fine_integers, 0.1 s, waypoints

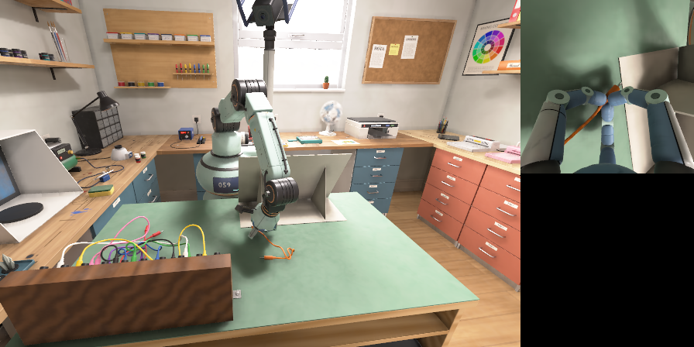R 446 97 839, -50 -21 -84, -73 63 27, 5, tips 0 -10 132, 9 5 131, -9 6 132. Base. Camera 1140 13 1339, -92 13 -38, 13 99 1
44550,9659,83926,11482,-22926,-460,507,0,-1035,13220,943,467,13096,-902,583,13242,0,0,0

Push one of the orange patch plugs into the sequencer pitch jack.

46743,11416,92173,7628,-26282,871,0,0,-614,12942,548,277,12890,-414,280,12943,15,69,-2
